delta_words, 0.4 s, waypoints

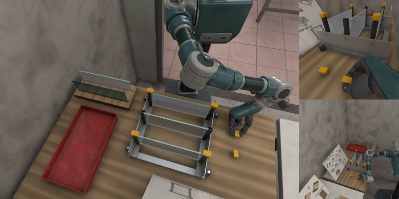R 311 713 232, -8 77 -64, -99 1 14, 5, tips 16 33 124, 16 60 125, 7 45 63, -10 43 56, -22 42 51. Camera 731, -5 87 49, 100 6 0

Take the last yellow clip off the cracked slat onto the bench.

R right 0 open 3t500497500i500503500m500499501r500499500l501499500
